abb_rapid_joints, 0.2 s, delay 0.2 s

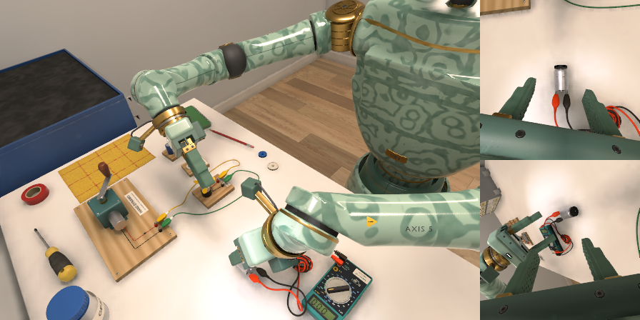R joints 92 40 -58 70 -97 95 -170, 664 -184 159, 8 74 -66, -20 -64 -74, 60. L joints 107 7 -92 54 128 -75 137, 679 -40 87, 9 -47 -88, -94 24 -23, 66. Torso joints 161. Camera 841 163 572, -44 -57 -69, -74 67 -8
T_ROB_R: MoveAbsJ [91.8,40.3,-58.4,69.5,-96.5,94.9,-169.6], vmax, fine, tool0;
T_ROB_R: g_MoveTo 60.0;
T_ROB_L: MoveAbsJ [107.0,6.6,-92.3,53.7,128.2,-75.2,136.9], vmax, fine, tool0;
T_ROB_L: g_MoveTo 66.0;
Set_torso [161.4];

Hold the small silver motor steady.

T_ROB_L: MoveAbsJ [107.5,5.0,-94.1,50.5,130.9,-75.8,150.7], vmax, fine, tool0;
